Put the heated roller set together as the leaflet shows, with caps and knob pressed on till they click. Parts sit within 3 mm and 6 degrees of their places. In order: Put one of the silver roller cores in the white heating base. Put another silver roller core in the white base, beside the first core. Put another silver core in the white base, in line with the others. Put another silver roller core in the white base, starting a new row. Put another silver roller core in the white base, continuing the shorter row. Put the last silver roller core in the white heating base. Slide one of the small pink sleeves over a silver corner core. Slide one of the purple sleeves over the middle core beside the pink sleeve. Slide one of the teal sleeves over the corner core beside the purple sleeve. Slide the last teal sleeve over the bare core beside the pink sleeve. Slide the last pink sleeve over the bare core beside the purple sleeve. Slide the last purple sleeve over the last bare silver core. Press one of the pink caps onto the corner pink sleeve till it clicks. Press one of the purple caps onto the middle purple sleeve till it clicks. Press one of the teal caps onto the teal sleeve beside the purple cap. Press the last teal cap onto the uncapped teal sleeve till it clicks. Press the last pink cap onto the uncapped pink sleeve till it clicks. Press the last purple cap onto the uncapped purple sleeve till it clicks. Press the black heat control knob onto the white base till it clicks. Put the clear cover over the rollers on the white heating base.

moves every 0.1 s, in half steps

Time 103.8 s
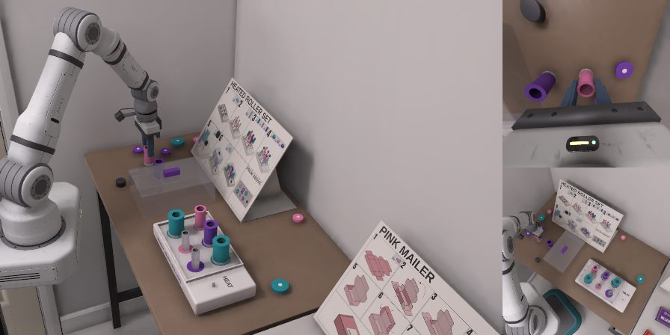C534 R427758654500600500452500587031e396632597

R512410459501500498500
R519418436502502497500
R525430418501502496500
R529444406501500496500
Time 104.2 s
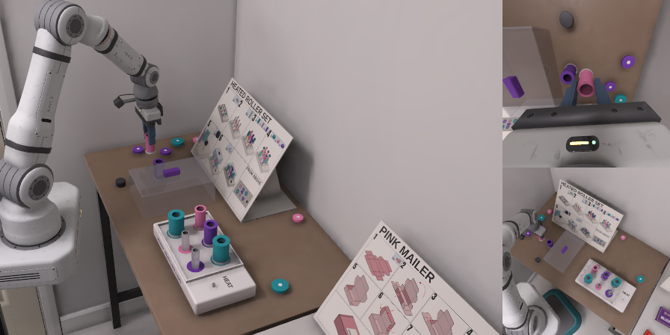C534 R431740641502600502452499588031e391621580

R531458400501500496500
R534466397501502496500
R533474394501502493500
R533478394501502493500
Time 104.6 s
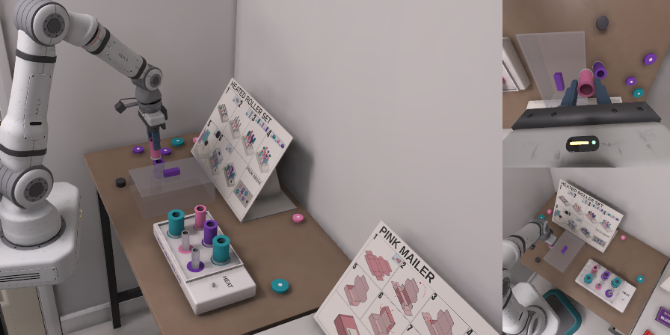C534 R438732619506600504453499588031e385615564

R535482393502502494500
R536486391501502496500
R536490391499500494500
R535490393501500493500
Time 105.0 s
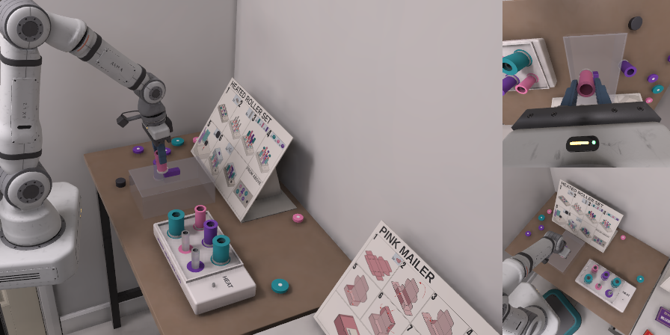C534 R446729596510599506454499589031e379613552

R533492392502502494500
R534494390502502494500
R537494390501502493500
R536496391499502494500
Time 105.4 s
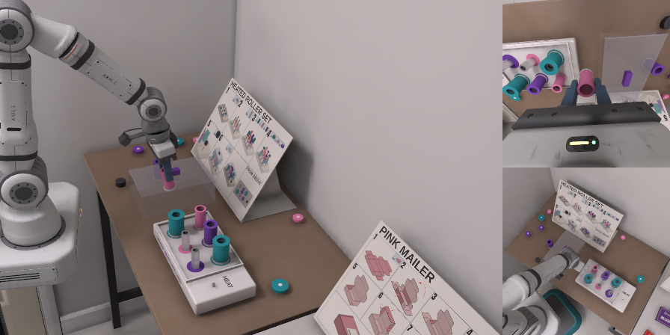C534 R453727572514599508455499589031e375612546

R536498391499502494500
R537500390501502493500
R537504390502502494500
R535510396501500496500
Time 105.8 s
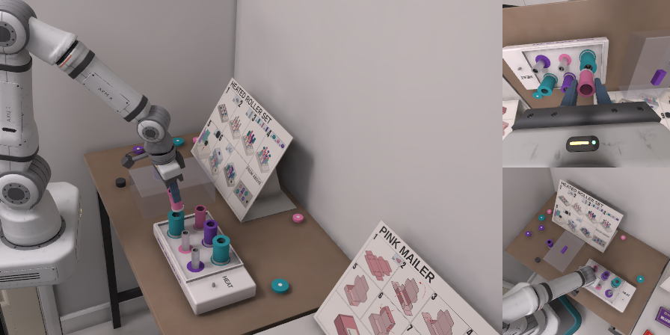C534 R461727549518598510456499590031e377612543

R527518420501500496500
R518524448
R510520475
R505514491
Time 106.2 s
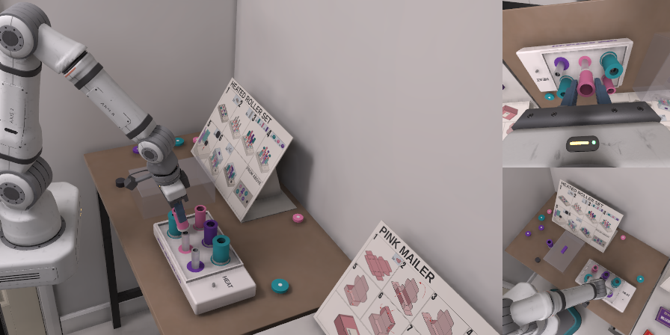C534 R465731537520597511456499590031e384613541

R501508498
R500504500
hold
hold
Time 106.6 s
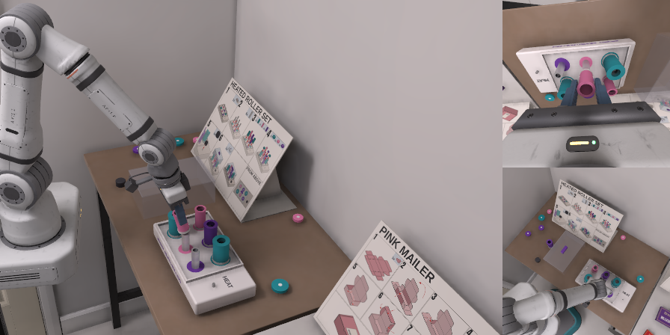C534 R465733536520597510456500590031e385613541

hold
R500500500
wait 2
R502510501
R502516501498502499500
R502514501
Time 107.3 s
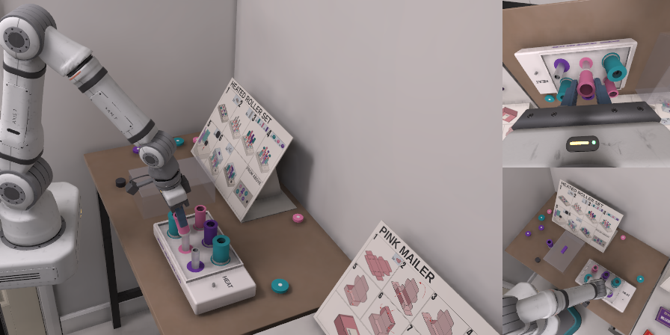C534 R465735537521597510456500590031e386613541

R502508501
R502504501
R504502501
R504502501499500504500
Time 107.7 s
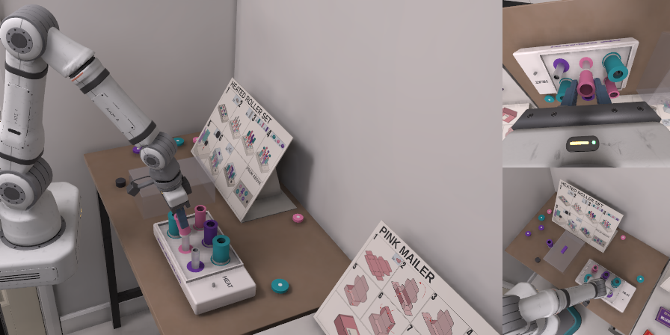C534 R466736537520597509457500590031e388614540

R503506502497500508500
R506508502493500512500
R506510502491500518500
R506518502491500518500
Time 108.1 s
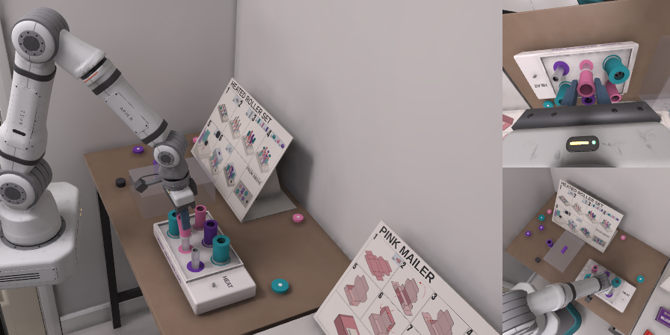C534 R467738537510599504457500590031e393615541

R505526504492500517500
R503532502495500514500
R503538500495500509500
R500538500
